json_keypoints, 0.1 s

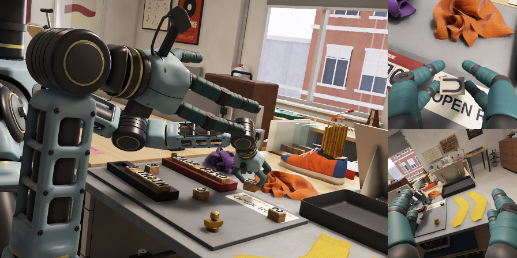R 383 -295 397, 85 51 -12, 44 -82 -38, 112, tips 19 -66 131, 19 66 131, -19 66 131, -19 -66 131. L 711 359 81, 44 55 -71, 78 -63 0, 24, tips 19 22 131, 19 -18 130, -19 -26 131, -19 27 131. Base. Camera 232 -885 458, 21 96 -19, 97 -19 13
{"right": {"points": [281.2, -356.5, 411.5, 354.1, -241.0, 421.8, 412.2, -348.4, 372.4], "thumb": [18.6, -65.8, 131.2], "index": [18.6, 65.7, 131.2], "middle": [-18.6, 65.7, 131.2], "ring": [-18.6, -65.7, 131.2]}, "left": {"points": [657.6, 293.2, 165.6, 727.9, 345.3, 80.5, 693.8, 372.8, 80.5], "thumb": [18.6, 21.6, 130.7], "index": [18.6, -18.4, 129.8], "middle": [-18.6, -26.5, 131.4], "ring": [-18.6, 26.7, 131.3]}, "base": [0.0, 0.0, 0.000]}

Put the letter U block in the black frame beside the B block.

{"right": {"points": [281.0, -356.5, 411.4, 353.9, -241.1, 421.8, 412.0, -348.5, 372.5]}, "left": {"points": [625.1, 309.6, 188.8, 704.4, 349.0, 103.6, 668.2, 387.5, 104.1], "thumb": [18.6, 24.6, 131.5], "index": [18.6, -24.8, 131.3], "middle": [-18.6, -24.0, 131.1], "ring": [-18.6, 24.5, 131.0]}}
